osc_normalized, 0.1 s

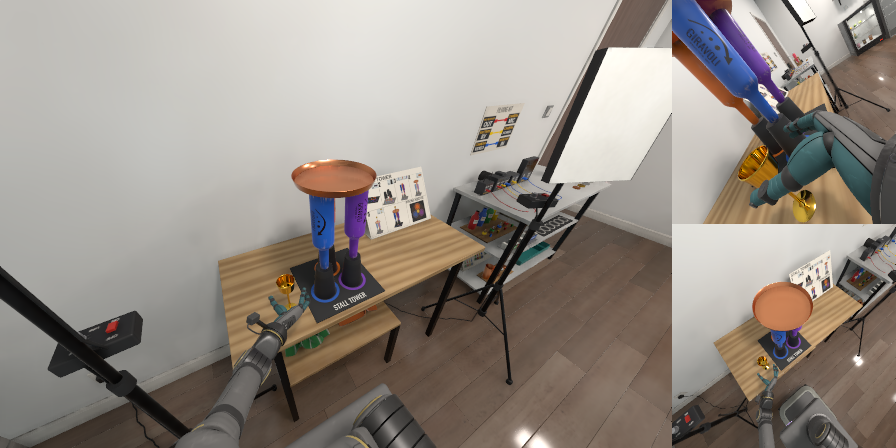R 470 41 151, 98 -13 -15, -15 -98 -10, 81, tips 13 -10 103, 18 89 104, 3 90 105. Base. Camera 17 118 704, 73 -39 -56, -47 -88 0

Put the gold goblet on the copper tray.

[0.071, -0.013, -0.038, 0.000, 0.000, 0.000, -1.00, 0.000, 0.000, 0.000, 0.000, 0.000, 0.000, 0.000, 0.000, 0.000, 0.000, 0.000, 0.000]
